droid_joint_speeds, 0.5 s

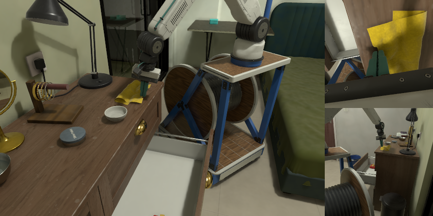R joints 88 41 94 -12 39 -35, 228 -705 457, -13 -12 -98, -69 -70 18, 1. Camera 1008 -1122 912, -71 47 -52, 56 83 0

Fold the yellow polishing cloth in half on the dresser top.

[-0.19, -0.10, 0.28, -1.38, -0.19, 1.47, 1.00]
